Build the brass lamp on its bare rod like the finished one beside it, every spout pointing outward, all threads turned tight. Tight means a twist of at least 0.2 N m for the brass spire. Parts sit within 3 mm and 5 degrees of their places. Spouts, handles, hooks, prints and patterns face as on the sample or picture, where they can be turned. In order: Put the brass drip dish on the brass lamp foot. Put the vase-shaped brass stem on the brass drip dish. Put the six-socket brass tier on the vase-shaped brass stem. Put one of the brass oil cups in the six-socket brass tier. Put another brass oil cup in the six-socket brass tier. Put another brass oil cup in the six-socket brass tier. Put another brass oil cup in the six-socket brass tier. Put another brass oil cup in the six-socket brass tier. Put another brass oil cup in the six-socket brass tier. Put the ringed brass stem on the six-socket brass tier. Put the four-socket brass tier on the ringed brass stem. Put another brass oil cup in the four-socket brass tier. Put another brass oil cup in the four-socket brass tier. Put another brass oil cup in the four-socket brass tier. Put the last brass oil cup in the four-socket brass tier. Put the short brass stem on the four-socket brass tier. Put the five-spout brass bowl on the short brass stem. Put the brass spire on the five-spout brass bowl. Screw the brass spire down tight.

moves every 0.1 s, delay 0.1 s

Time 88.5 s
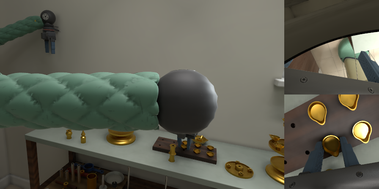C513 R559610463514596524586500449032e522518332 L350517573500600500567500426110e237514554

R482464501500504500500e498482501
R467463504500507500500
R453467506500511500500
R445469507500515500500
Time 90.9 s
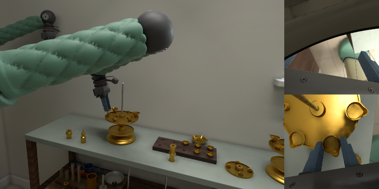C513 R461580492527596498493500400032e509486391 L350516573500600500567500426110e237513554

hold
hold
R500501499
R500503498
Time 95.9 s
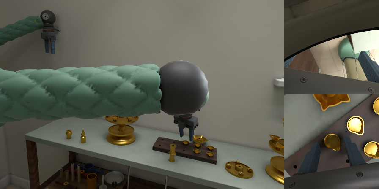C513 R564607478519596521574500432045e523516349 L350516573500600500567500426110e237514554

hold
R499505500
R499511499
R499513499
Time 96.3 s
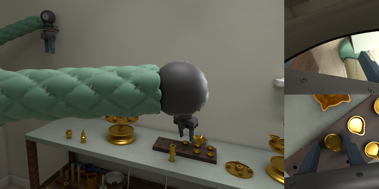C513 R564609479519596521574500432045e523518350 L350517573500600500567500426110e237514554

R500512499
R500509499
R500505498
R499501499
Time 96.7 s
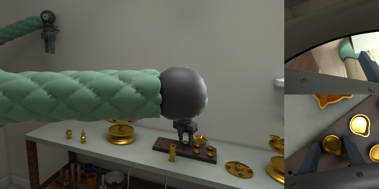C513 R564615479519596521574500432045e523520350 L350517573500600500567500426110e237514554

hold
R500499499
R500499498500500500460
R500499499500500500460
R500498499500500500460
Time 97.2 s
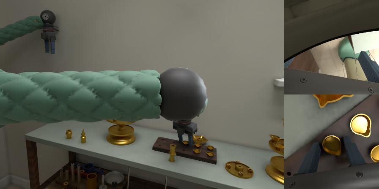C513 R564615479519596521574500432045e523520351 L350517573500600500567500426110e237514554

R500498499500500500464
hold
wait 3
R500496498
R500492498
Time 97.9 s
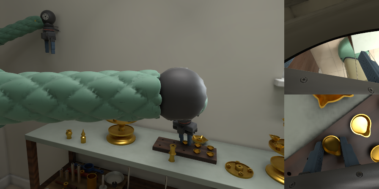C513 R564615479519596521574500432033e523520351 L350517573500600500567500426110e237514554

R500485498
R498479499500499500500e499492505
R489470503500492500500
R479464507500484500500
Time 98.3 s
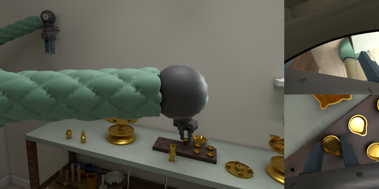C513 R563608479519596521575500434033e523516349 L350517573500600500567500426110e237514554

R471470510500475500500
R468480511500469500500
R469486511500467501500
R472488511500467501500e500503510
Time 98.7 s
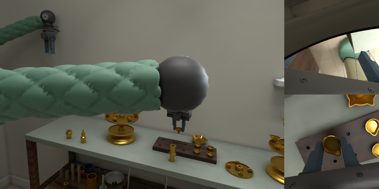C513 R551597484510596526594499467033e522514348 L350516573500600500567500426110e237514554

R472487511500465500500
R473486510500466500500
R473485509500466500500
R473484509500466501500
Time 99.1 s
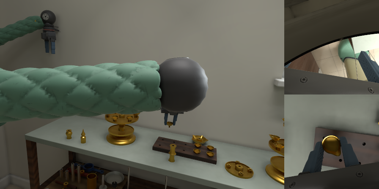C513 R539592489496596527599500517033e523515351 L350517573500600500567500426110e237514554

R474484509500466501500e499503520
R474483509501465500500
R475481509501466500500
R475481509500466500500
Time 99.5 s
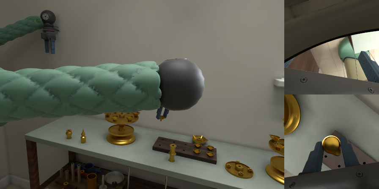C513 R529586494483596522578500562033e522515357 L350517573500600500567500426110e237514554

R475481509500466500500
R475482508500466500500e496498531
R474483509500466500500
R473484509500466500500
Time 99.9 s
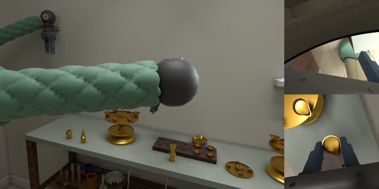C513 R518578498474596511538500592033e521514367 L350516573500600500567500426110e237514554

R472486509500465500500
R472488510500466500500
R472491510500466500500e491499538
R471492510500466500500
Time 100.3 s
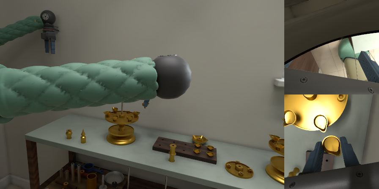C513 R506573503472596497488500599033e519513379 L350517573500600500567500426110e237514554

R468493511500466500500
R466497512500468500500
R465507513500471500500
R469517511500477500500e488508536
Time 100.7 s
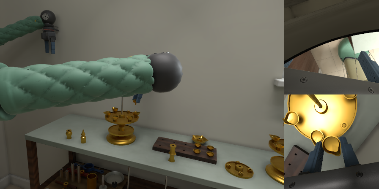C513 R493572509477596484443500582033e515514392 L350517573500600500567500426110e237514554

R481520506500487500500e492509524
R493516501500495500500
R500508498
R500502498
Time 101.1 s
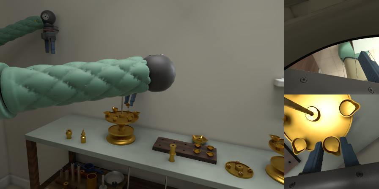C513 R486580512480596480430500571033e514516397 L350517573500600500567500426110e237514554

hold
hold
R500499499
R501501499
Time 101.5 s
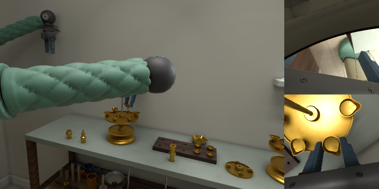C513 R486580512480596480430500571033e514516397 L350517573500600500567500426110e237514554

R501503498500501500500
R500504498
R500504498
R500504499
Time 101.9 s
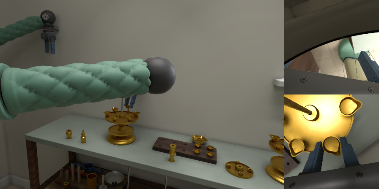C513 R486582512480596480431500572033e514517397 L350517573500600500567500426110e237514554

R500504499
R500504499
R500504498
R500504498
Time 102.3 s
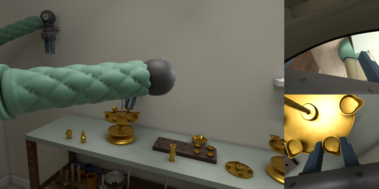C513 R486585512480596480431500572033e514519397 L350517573500600500567500426110e237514554

hold
hold
R499499499
hold
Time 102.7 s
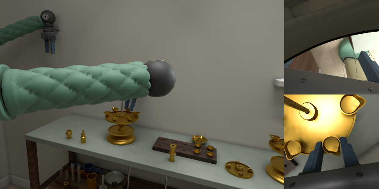C513 R486586512480596480431500572033e514519397 L350517573500600500567500426110e237514554

hold
hold
R500499499500500500510
R500499499500500500509
hold
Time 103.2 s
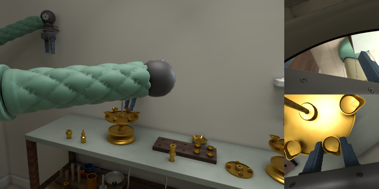C513 R486586512480596480431501572043e514519398 L350517573500600500567500426110e237514554

hold
R500491498
R500480498
R506468492500502501506
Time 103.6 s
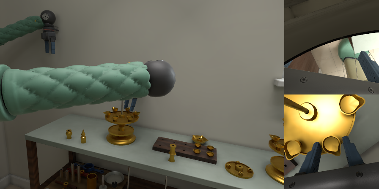C513 R486584512480596480431501572042e514517397 L350517573500600500567500426110e237514554

R515461480498504502500
R526464468497507503500e507488477
R534473459495510506500e509493469
R539482454494513508500e511503463
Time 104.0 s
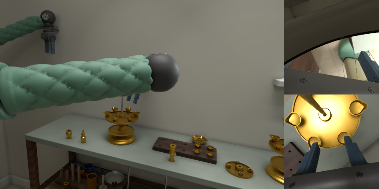C513 R494569503475595479436500577048e517512385 L350516573500600500567500426110e237514554

R541487452494514509500e511508461
R540490452494514509500e509507463
R539495453494514509500e507509464
R539501454495515509500e507515466
